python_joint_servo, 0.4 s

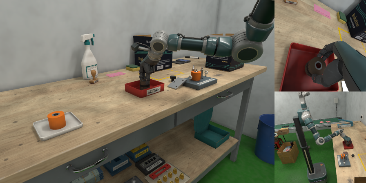R joints 18 31 -27 93 6 -73 63, 566 -249 56, 3 6 -100, 83 -56 -1, 43, tips 15 18 124, 23 76 125, 6 75 125, -10 42 56, -22 42 51. Torso joints 915. Base. Camera 47 443 317, 60 -72 -35, -77 -63 -2
arm.servo_j([0.306, 0.546, -0.467, 1.623, 0.097, -1.279, 1.097])
arm.gripper.move(0.043)
arm.move_thumb(0.015, 0.018, 0.124)
arm.move_index(0.023, 0.076, 0.125)
arm.move_middle(0.006, 0.075, 0.125)
arm.move_ring(-0.010, 0.042, 0.056)
arm.move_little(-0.022, 0.042, 0.051)
torso.move(0.915)
base.move(0.000, 0.000, 0.000)

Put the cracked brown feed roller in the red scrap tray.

arm.servo_j([0.300, 0.536, -0.470, 1.599, 0.083, -1.257, 1.105])
arm.gripper.move(0.030)
arm.move_thumb(0.015, 0.019, 0.124)
arm.move_index(0.024, 0.076, 0.125)
arm.move_ring(-0.011, 0.042, 0.056)
